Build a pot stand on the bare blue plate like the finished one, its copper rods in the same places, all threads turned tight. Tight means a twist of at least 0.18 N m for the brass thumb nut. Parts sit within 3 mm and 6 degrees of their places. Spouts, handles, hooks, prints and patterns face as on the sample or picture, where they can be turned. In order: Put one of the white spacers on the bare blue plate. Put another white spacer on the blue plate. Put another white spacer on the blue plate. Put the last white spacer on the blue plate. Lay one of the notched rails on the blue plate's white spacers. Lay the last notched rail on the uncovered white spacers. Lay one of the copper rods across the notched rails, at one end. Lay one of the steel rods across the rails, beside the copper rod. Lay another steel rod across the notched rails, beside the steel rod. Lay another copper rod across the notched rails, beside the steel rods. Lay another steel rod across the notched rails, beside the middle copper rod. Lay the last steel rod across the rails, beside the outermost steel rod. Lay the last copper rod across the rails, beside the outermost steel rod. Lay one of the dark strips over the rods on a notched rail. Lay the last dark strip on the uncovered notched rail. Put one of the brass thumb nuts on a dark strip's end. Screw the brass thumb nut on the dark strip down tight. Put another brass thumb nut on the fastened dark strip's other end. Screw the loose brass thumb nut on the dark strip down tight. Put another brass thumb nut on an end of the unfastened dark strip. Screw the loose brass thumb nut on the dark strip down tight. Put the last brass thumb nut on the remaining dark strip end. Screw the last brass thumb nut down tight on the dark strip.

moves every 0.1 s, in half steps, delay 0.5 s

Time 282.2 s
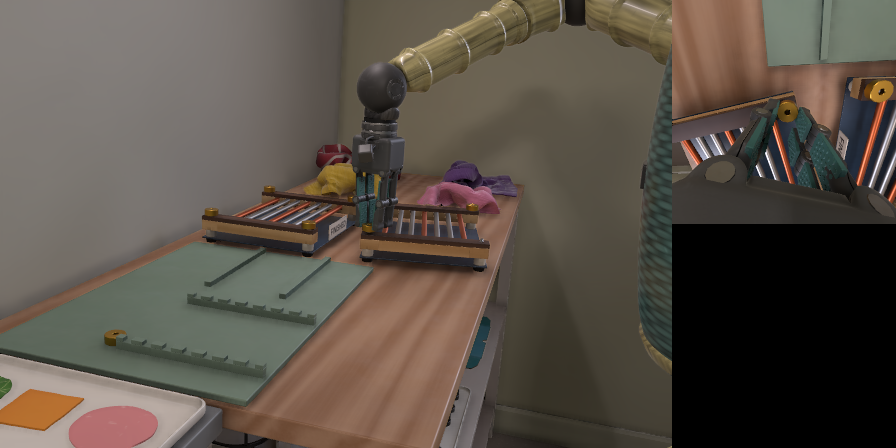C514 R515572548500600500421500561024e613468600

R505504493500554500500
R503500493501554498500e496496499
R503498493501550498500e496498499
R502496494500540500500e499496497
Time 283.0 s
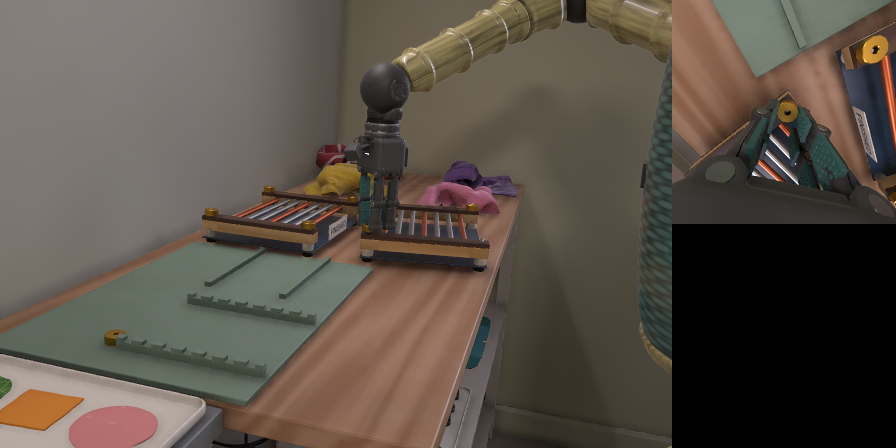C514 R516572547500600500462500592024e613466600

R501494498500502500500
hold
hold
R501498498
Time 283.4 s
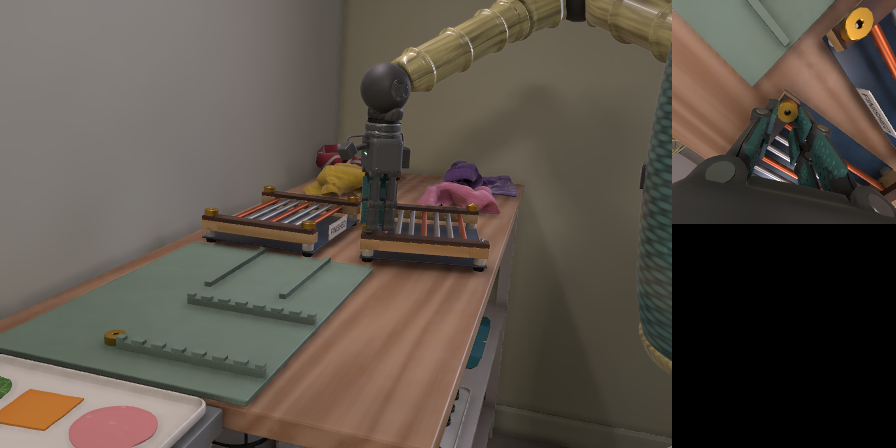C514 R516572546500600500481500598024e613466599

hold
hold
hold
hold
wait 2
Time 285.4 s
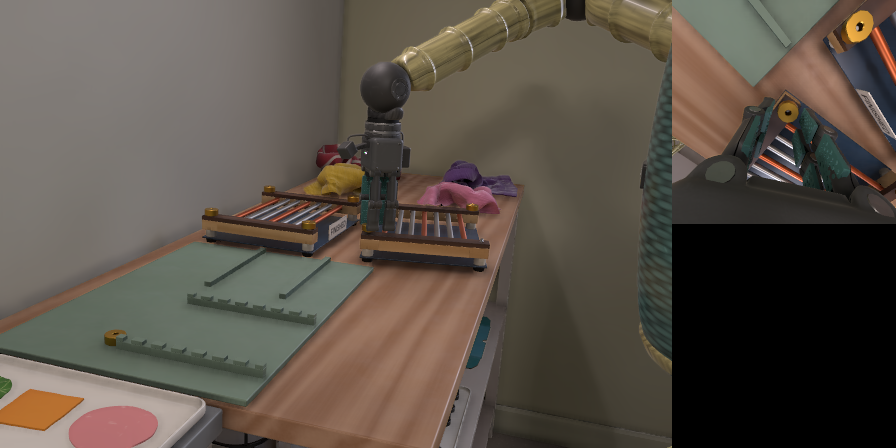C514 R516572546500600500473500596035e612465599

R493500497500452500500e494504500
R496502499500464500500e497504501
R498500499500476500500
R498500499500486500500
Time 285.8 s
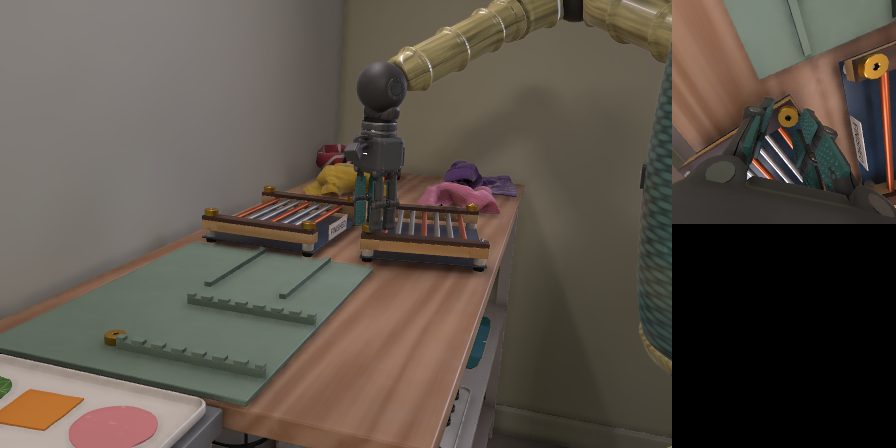C514 R514572546500600500436500577035e611467599

hold
R499500497500498500482
hold
hold
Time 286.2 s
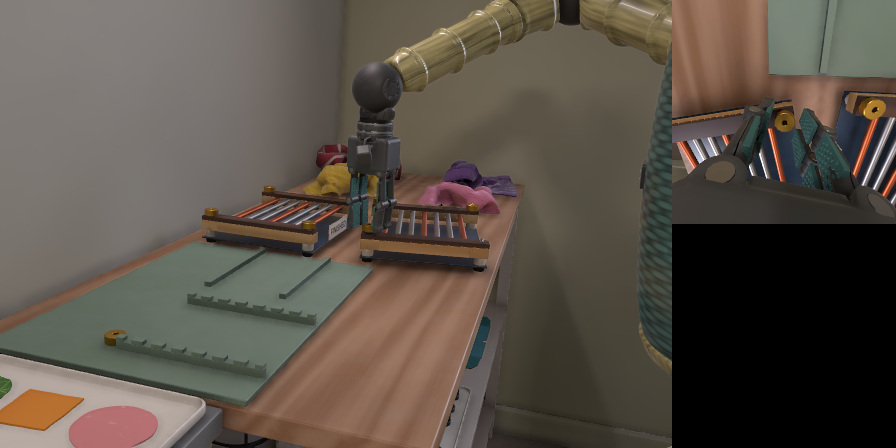C514 R513572545500600500414500551035e610468599

R500498500
hold
R500498500502500501495
hold
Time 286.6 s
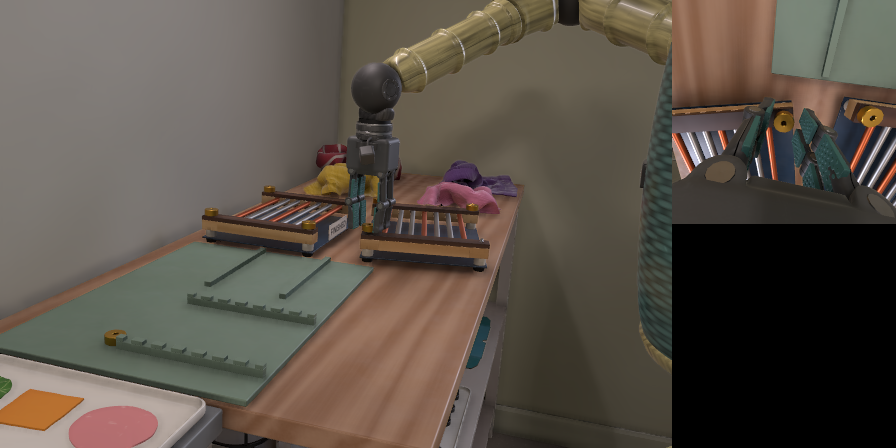C514 R513572545500600500411501546026e609468599

hold
R500498500500542500490
R500498500500584500500e501492498
R500498500502598501500
R500498500502600501500e499492497
R500498500502600501500
R500498500502600501500e496488494
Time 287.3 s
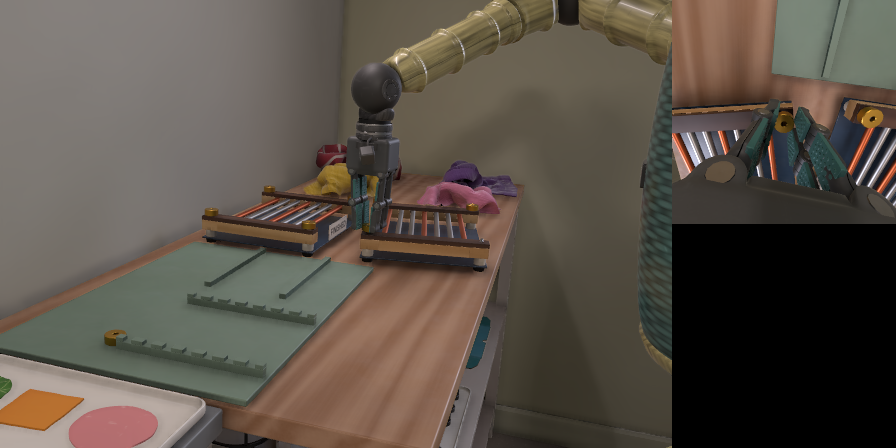C514 R513572545500600500411500546022e609468599

R500498500501600498500
R500498500501598498500e496486494
R501498498503598499500e495488496
R501498498503600499500
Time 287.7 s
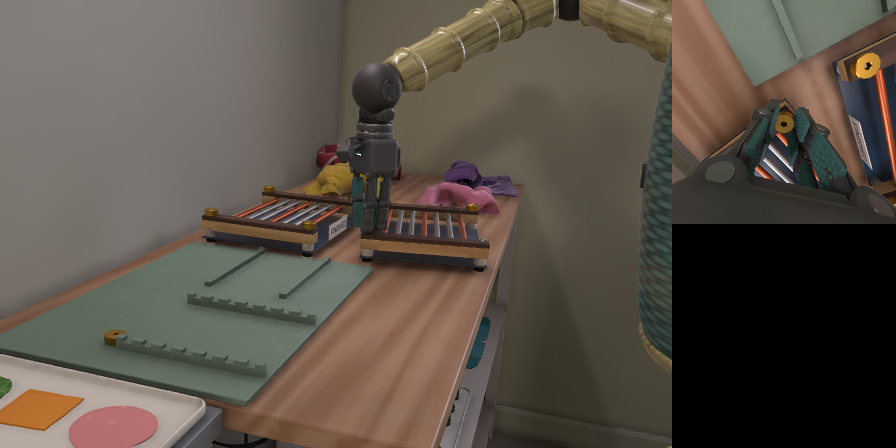C514 R513572545500600500471500596022e609465598

R501498498501600498500e492482493
R501498498501598498500
R501498498501598498500e494486493
R501498498501600498500
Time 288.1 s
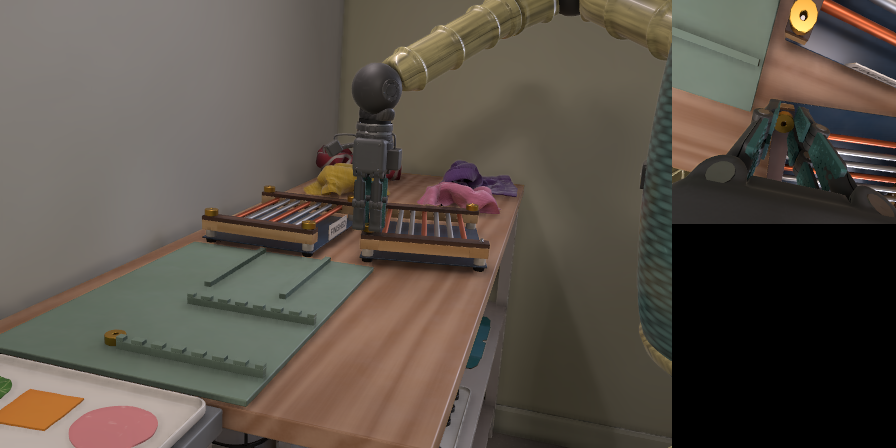C514 R513572545500600500544501590022e608463597

R501498498501600498500e493484491
R501498498501598498500
R500498500501598498500e491482490
R500498500501592498510e492486493
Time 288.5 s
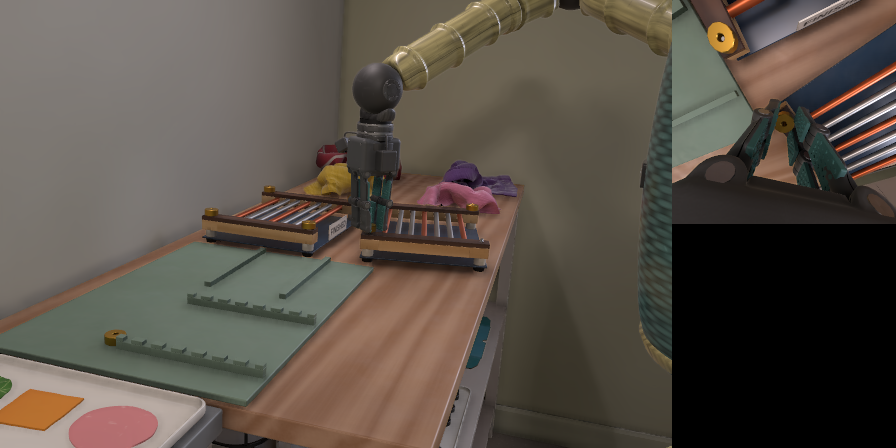C514 R513572545499600500594501535022e607459596

R500498500500558500500
R498498499500514500500
R501498498499460497500e500508504
R501500498501418498500
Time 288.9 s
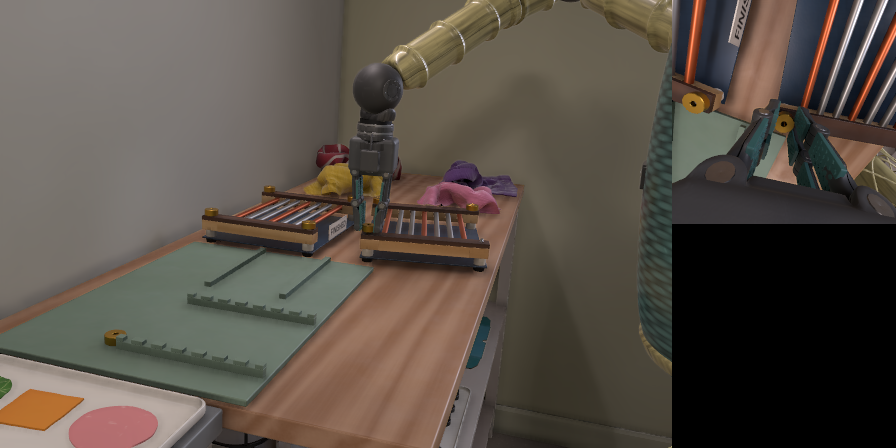C514 R513572545499600500592501461022e606455594

R500502500500400500500e507520509
R500500500500398500500
R500498500500400500500e507520509
R499498497500400500500
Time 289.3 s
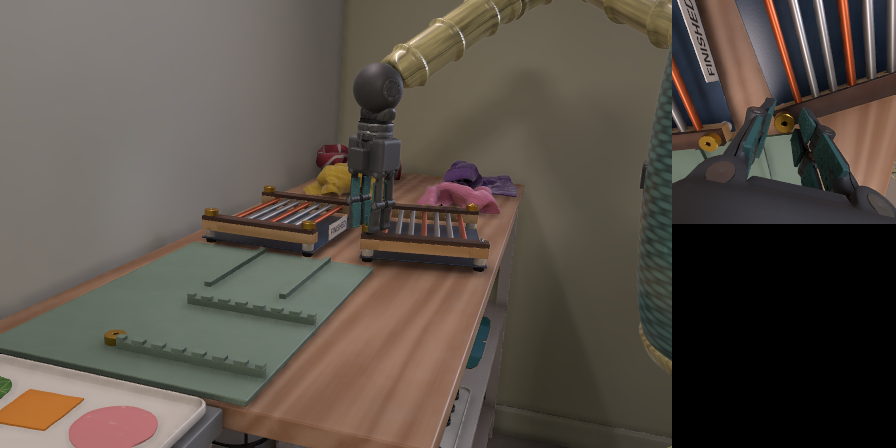C514 R513572545500600500577500436032e606455594

R501502498498398499500e505518508
R499500497500398500500e505518508
R500500500500398500500
R500500500500398500500e506514507
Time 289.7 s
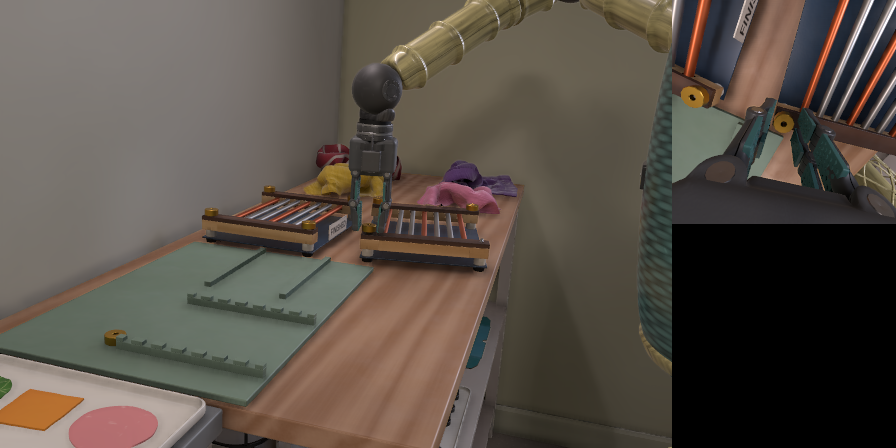C514 R513572546500600500600500505032e607458595

R501498498500400500500
R501500498500400500500e504514506
R500500500500398500500
R500500500500398500500e506516507
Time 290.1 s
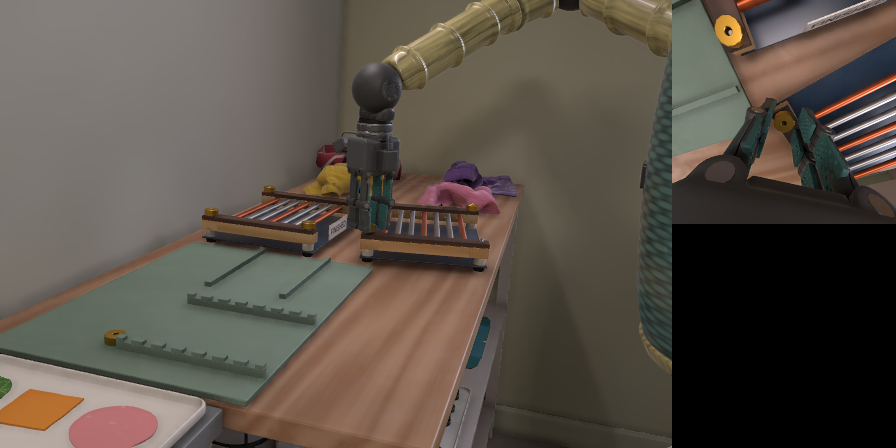C514 R513572545500600500568500573032e608462597

R499498497500400500500
R501500498500400500500e501510503
R498498499500398500500e504514506
R500500500500398500500
